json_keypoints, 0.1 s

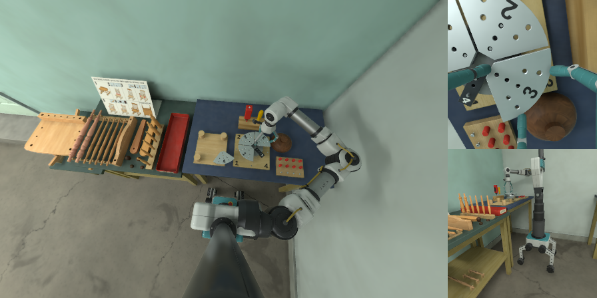R 505 -205 959, 0 -3 -100, 71 -70 2, 97, tips 0 -59 199, 46 26 200, -46 26 200. Base. Camera 67 -3 1849, 36 4 -93, 11 -99 0
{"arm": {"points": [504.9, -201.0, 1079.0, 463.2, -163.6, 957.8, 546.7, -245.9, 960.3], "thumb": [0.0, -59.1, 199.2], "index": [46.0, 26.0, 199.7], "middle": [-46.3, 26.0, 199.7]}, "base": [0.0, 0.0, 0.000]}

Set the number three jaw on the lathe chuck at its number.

{"arm": {"points": [504.0, -201.4, 1070.7, 467.5, -169.6, 949.7, 540.3, -240.6, 951.9], "thumb": [0.0, -44.3, 199.0], "index": [40.0, 16.0, 198.8], "middle": [-40.0, 15.4, 198.8]}, "base": [0.1, 0.2, 0.000]}
